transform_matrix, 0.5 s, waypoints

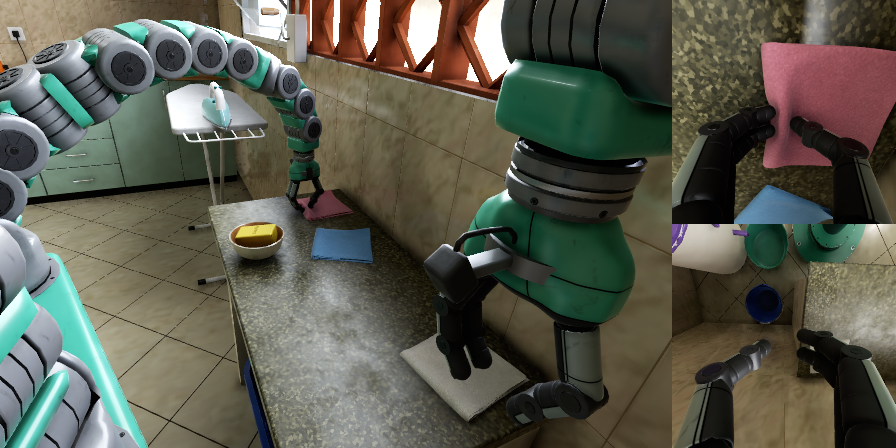R 351 -456 283, 0 0 -100, 24 97 0, 28, tips 0 -23 146, 12 22 147, -12 22 146. L 763 295 16, 4 -1 -100, 97 -24 4, 15, tips 0 15 143, 12 -17 145, -12 -17 145. Camera 130 -509 511, 60 64 -48, 74 -67 4
right matrix: -0.971 0.238 0.003 0.351 0.238 0.971 -0.001 -0.456 -0.003 0.000 -1.000 0.283; gripper: 0.028; thumb: 0.000 -0.023 0.146; index: 0.012 0.022 0.147; middle: -0.012 0.022 0.146
left matrix: 0.245 0.969 0.038 0.763 0.970 -0.245 -0.010 0.295 0.000 0.040 -0.999 0.016; gripper: 0.015; thumb: 0.000 0.015 0.143; index: 0.012 -0.017 0.145; middle: -0.012 -0.017 0.145

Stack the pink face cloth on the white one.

right thumb: 0.000 -0.023 0.145
left matrix: 0.245 0.969 0.038 0.770 0.970 -0.245 -0.010 0.294 -0.001 0.039 -0.999 0.016; gripper: 0.003; thumb: 0.000 0.009 0.142; index: 0.012 -0.010 0.144; middle: -0.012 -0.010 0.144
